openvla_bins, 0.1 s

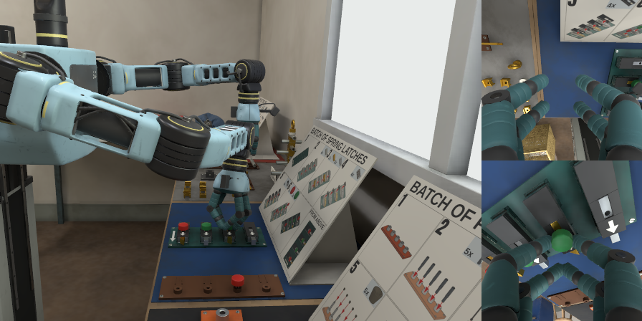R -35 156 927, -14 99 2, 92 13 -38, 17, tips 19 -16 130, 19 17 131, -19 6 127, -19 -3 127. L 16 -34 1117, -4 97 23, 10 23 -97, 30, tips 19 23 131, 19 -23 131, -19 -23 131, -19 23 131. Base. Camera 419, 4 -97 -24

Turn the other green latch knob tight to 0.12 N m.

126 127 130 127 169 137 5 128 128 128 128 128 128 128 128 128 128 128 128 128 128 128 128 128 128 68 128 128 128 128 128 128 128 128 128 128 128 128 128 128 128
